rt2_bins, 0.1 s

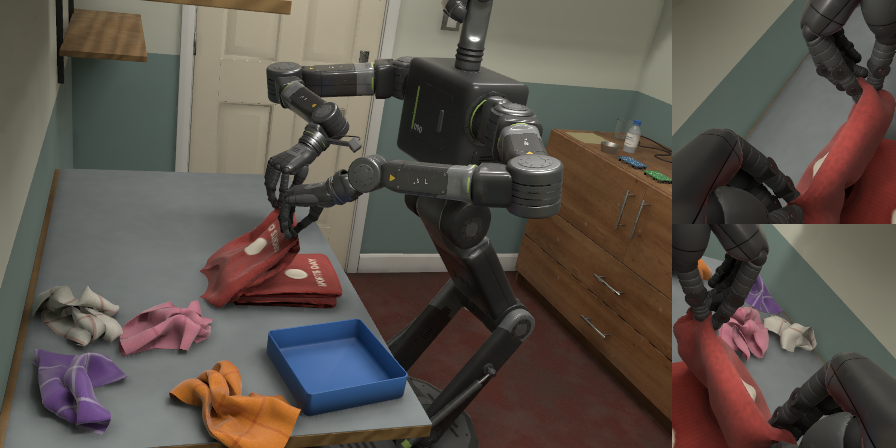R 448 35 175, 21 9 -97, 90 38 22, 2, tips 11 38 124, 21 54 127, 2 55 129, -12 47 121, -28 49 109. L 477 176 175, 16 -16 -97, -69 69 -22, 0, tips 19 -45 123, 22 -59 127, 5 -43 123, -13 -47 122, -27 -49 109. Base. Camera 1037 1394 784, -43 -81 -40, -90 42 13

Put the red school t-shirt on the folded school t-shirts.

0 125 129 125 129 127 128 255 128 128 128 128 128 128 128 128 128 128 128 128 128 128 128 124 129 125 128 127 129 255 128 128 128 128 128 128 128 128 128 128 128 128 128 128 128 128 128 128
